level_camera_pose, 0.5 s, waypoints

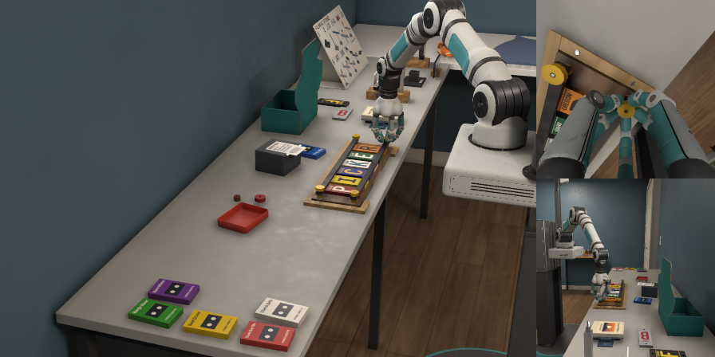R 395 1022 2551, 0 100 -1, 73 0 -69, 21, tips 0 -18 147, 18 -6 146, 12 16 147, -11 15 147, -16 -6 147. Base. Camera 1078, 0 42 91, 100 1 0
R599756888500600499573500431021t500500500i500500500m500500500r500500500l500500500 B500500500

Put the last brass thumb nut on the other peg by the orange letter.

R599756888500600499554500416029t500495499i505498499m503504499r497504499l495499500
